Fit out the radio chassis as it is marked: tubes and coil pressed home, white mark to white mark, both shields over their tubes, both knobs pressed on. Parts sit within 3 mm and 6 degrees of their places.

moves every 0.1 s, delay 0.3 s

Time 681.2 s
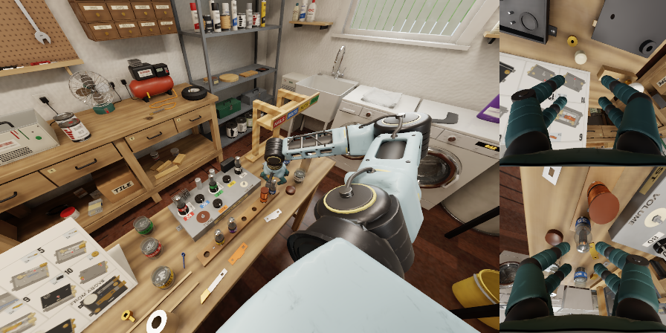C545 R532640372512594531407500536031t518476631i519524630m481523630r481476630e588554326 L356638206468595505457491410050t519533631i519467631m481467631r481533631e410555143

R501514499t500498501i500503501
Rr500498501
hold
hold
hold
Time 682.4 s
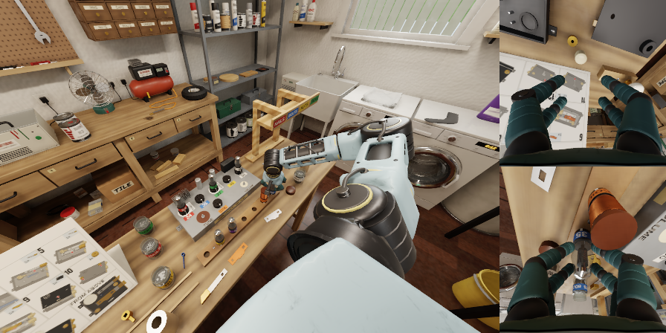C545 R532651372512594531407501536021t518482631i519519631m481518631r481481631e584559328 L356638206468595505457491410050t519533631i519467631m481467631r481533631e410555142

R501498499t500504498i500495498m500494497r500504498
R501488500t500508497i500490496m500487495r500510496
R500474500500499500500t500512495i500485493m500482492r500515493
R497457499500495500500i500484493m500482492r500515493
R493445497500490500500m500483493r500515493
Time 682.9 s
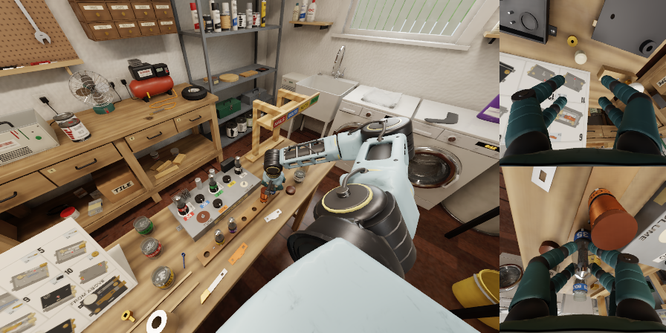C545 R532651372512594531407501536013t519485631i519515632m481516631r481485632e585559329 L356638206468595505457491410050t519533631i519467631m481467631r481533631e410555142

R484440496500485500500
R474441494500481500500
R462449492500479500500
R451458490500479500500
R443469489500478500500
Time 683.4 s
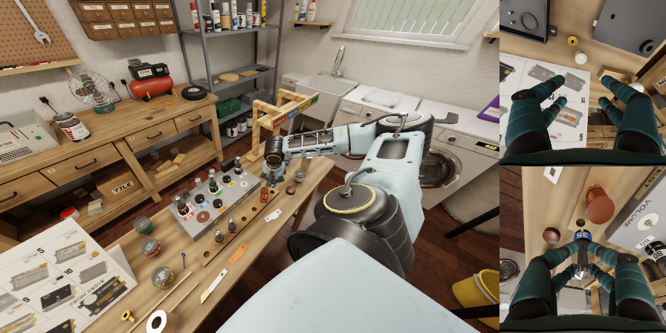C545 R529635372510594532404500528009t519488630i519513631m481514631r481487630e588553325 L356638206468595505457491410050t519533631i519467631m481467631r481533631e410555142

R438479488500478500500
R436487487500478500500e463521526
R434493487500479501500
R434498487501479501500
R434503487501478501500
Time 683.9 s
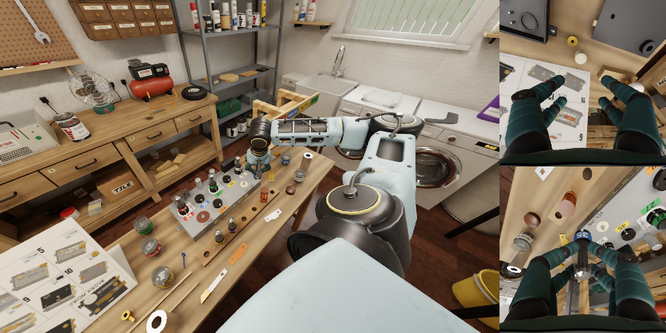C545 R510619368500594533400501499009t519488630i519513631m481514631r481487630e583556330 L356638206468595505457491410050t519533631i519467631m481467631r481533631e410555142

R434507487501478500500
R435510487500478500500
R435513486500478501500
R437517487500478501500
R440522487500479501500
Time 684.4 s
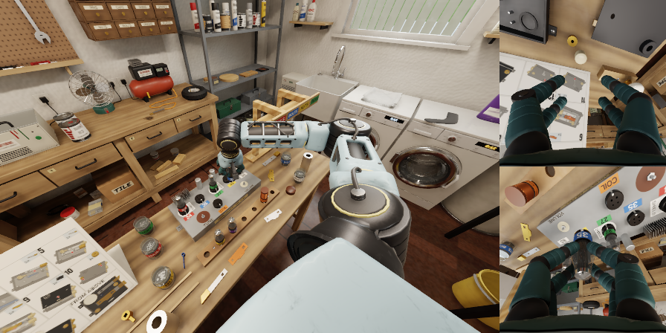C545 R483618363490594532405501469009t519488630i519513631m481514631r481487630e565565339 L356638206468595505457490410050t519533631i519467631m481467631r481533631e410555142

R444526489500481501500
R455528491500486501500
R468527493
R483521496
R494515498
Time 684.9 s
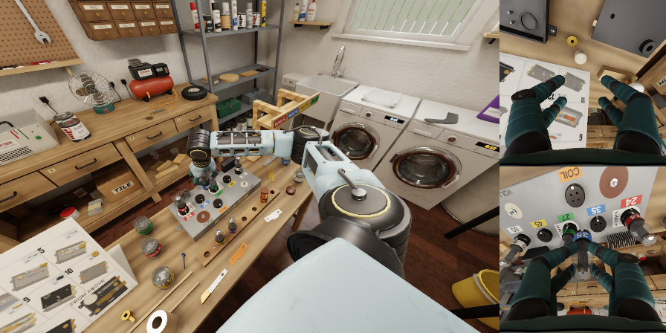C545 R458626358482595527418501443009t519488630i519513631m481514631r481487630e544572341 L356638205468595505457491410050t519533631i519467631m481467631r481533631e411555142

R500510500
R501506500
hold
hold
hold
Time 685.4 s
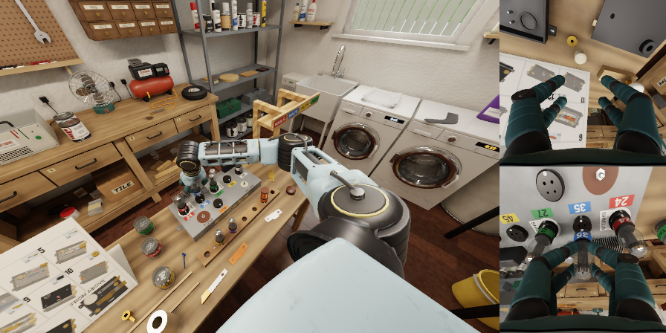C545 R449634357480594526422501437009t519488630i519513631m481514631r481487630e537576340 L357638205468595505457491410050t519533631i519467631m481467631r481533631e411555142

hold
R503501500500496500500
R504502500499492500500
R504504500
R503505500499495500500
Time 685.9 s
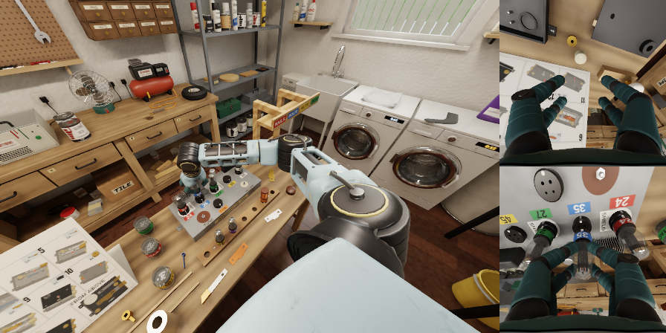C545 R449635357479594526422500437009t519488630i519513631m481514631r481487630e537577340 L357638205468595505457491410050t519533631i519467631m481467631r481533631e411555142

R502506500
R501507500
R501507499
R501506500
R501504500
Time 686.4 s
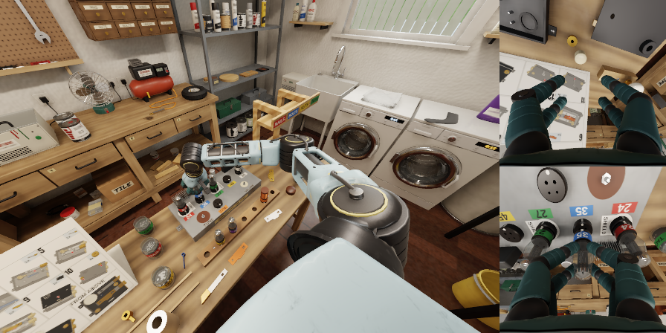C545 R449637357478595523427500431009t519488630i519513631m481514631r481487630e538577340 L356638205468595505457491410050t519533631i519467631m481467631r481533631e411555142

hold
hold
hold
R502504499e498497501
R502509499e497500500
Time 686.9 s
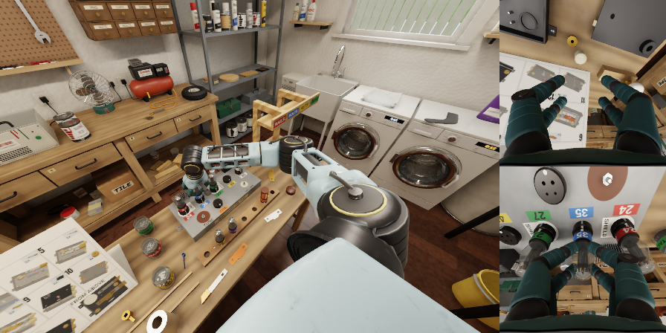C545 R449639357478595523427500431009t519488630i519513631m481514631r481487630e538578339 L356638205468595505457491410050t519533631i519467631m481467631r481533631e411555142

R502515500
R501517500500500500500
R502517500
R502515500
R502506500
R502498500
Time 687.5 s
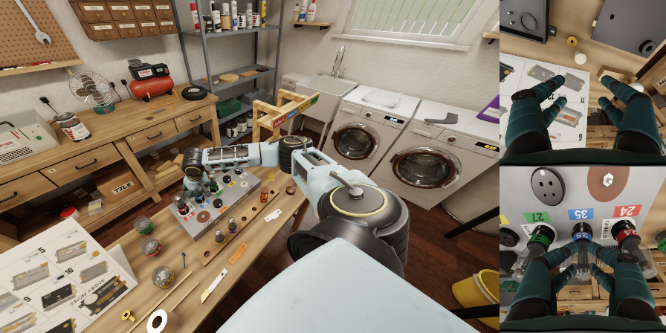C545 R449641357477594524427500431008t519489630i519513630m481513631r481487630e537578340 L356638206468595505457491410050t519533631i519467631m481467631r481533631e410555143

R502497500
R502497500
hold
hold
hold
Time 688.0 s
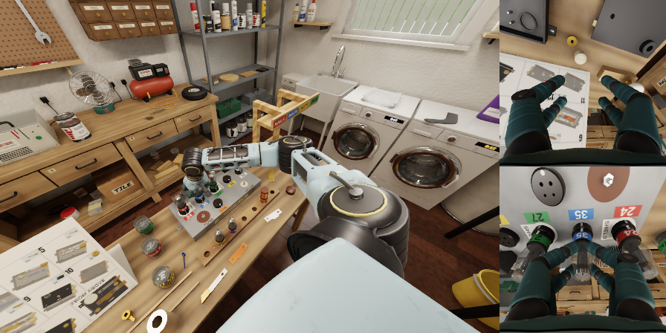C545 R449641357478595523427500431007t519489630i519512630m481513630r481486630e537578340 L356638206468595505457491410050t519533631i519467631m481467631r481533631e410555143

hold
R502499500t499505498i500493497m500492497r500507497
R502498500t500500499i500500499m500500499r500500499
R502487500t500498500i500502500m500502500r500498500
R502474499500502500500t500496500i500504500m500504500r500496500
R504457496500506500500t499488501i500510500m500510500r500489501
R508449492500511500500t499485501i500512500m500512500r500489501
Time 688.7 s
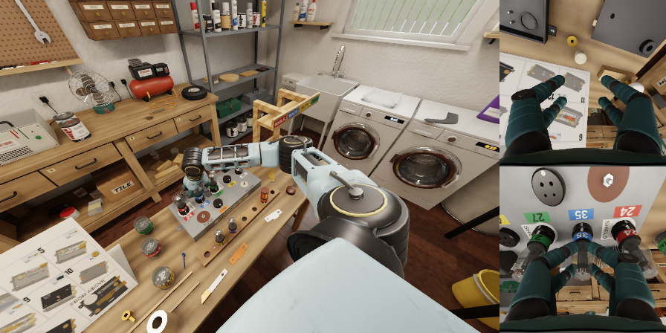C545 R449640357478595523427500431009t520488630i519514630m481514631r481486630e538578339 L357638205468595505457491410050t519533631i519467631m481467631r481533631e411555142

R515448483500514500500t499490501
R523455472500516500500m500505500
R530472462500517499500t500499500
R535489454500518499500e514497501
R536506450500518499500r500499500
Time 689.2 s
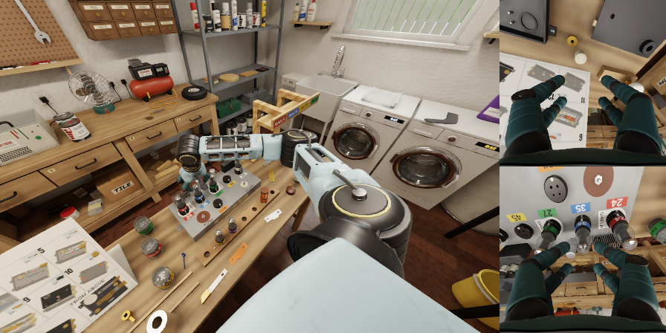C545 R451625355480595525421500438035t519474631i519525631m481526631r481475631e539573341 L356638205468595505457491410050t519533631i519467631m481467631r481533631e411555142

R535518448500518499500
R532527448499518499500
R529532448499518500500
R527534450499517500500
R525534452500516500500
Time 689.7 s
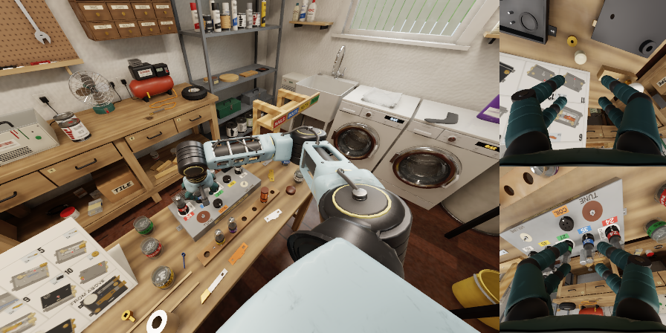C545 R463620338487594530409500459038t519473631i519528631m481527631r481473631e545572341 L356638205468595505457491410050t519533631i519467631m481467631r481533631e410555142

R522529460500513500500
R518523468
R512514480499504500500
hold
hold
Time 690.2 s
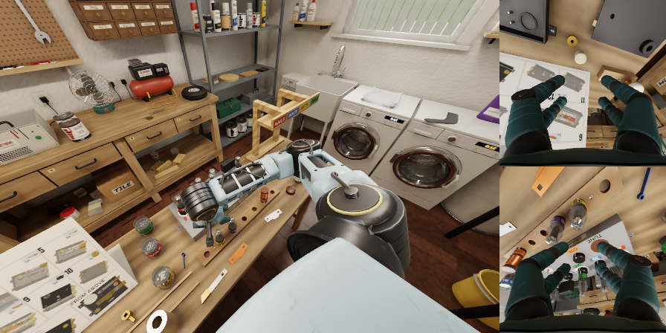C545 R474633318494594532402500481039t519473631i519528631m481527631r481473631e544581338 L356638206468595505457491410050t519533631i519467631m481467631r481533631e410555142

hold
hold
hold
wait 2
R502501501
hold
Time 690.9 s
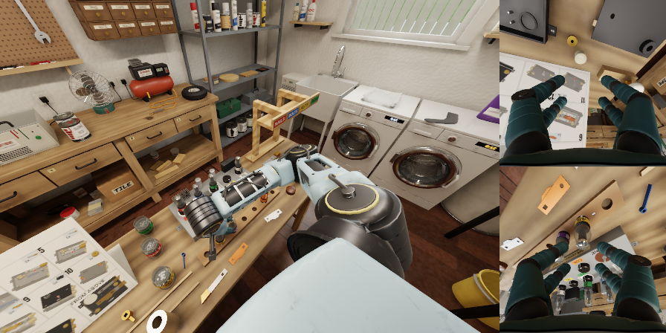C545 R477637313495595532401500484039t519473631i519528631m481527631r481473631e544584337 L356638206468595505457491410050t519533631i519467631m481467631r481533631e410555143

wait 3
R501508499t500501500i500499500m500498500r500502500
R501518499501500500500t500505499i500493499m500493499r500507499
R501528499t500501500i500499500m500499500r500501500
R501531500t500505499i500493499m500493499r500507499
R501529500t500501501i500499501m500500501r500500501e499506496
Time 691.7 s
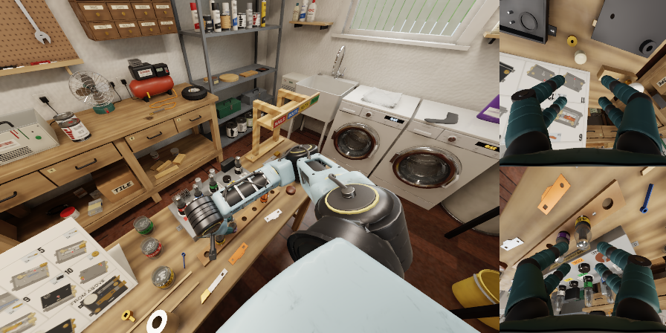C545 R477638314495595532401500484038t519473631i519528631m481527631r481473631e544584337 L356638206468595505457491410050t519533631i519467631m481467631r481533631e410555143

R501523500t500503500i500495500m500495499r500505499
R502514499t500499501i500501501m500502501r500498501
hold
hold
Rm500501500
